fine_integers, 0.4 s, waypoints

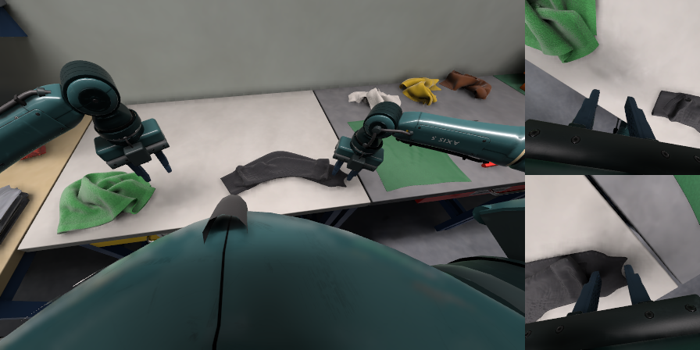R 399 -302 824, 4 5 -100, -50 -86 -6, 36. L 399 205 932, 0 0 -100, 41 -91 0, 40. Base. Head -8 55. Camera 101 -10 1296, 57 -8 -82, -14 -99 0
39906,-30165,82427,-29759,8087,-410,3593,39859,20459,93230,30672,6652,29,3965,0,0,0,-1393,9594

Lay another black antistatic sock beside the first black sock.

39902,-30191,82180,-29766,8092,-422,3593,39788,21124,93339,30734,6537,25,3965,-60,-16,0,-1347,9544
